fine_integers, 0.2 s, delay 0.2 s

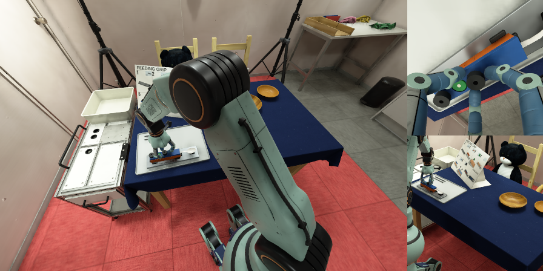R 481 156 73, 0 0 -100, -99 -16 0, 30, tips 0 -23 146, 20 11 146, -20 11 146. Camera 47 173 678, 55 -31 -78, -48 -87 0
48053,15627,7255,-23905,20312,-3,3028,0,-2325,14593,2023,1131,14638,-1996,1141,14637

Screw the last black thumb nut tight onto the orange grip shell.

48056,15621,7255,-23046,21282,-6,1929,0,-1818,14692,1409,817,14651,-1390,832,14655
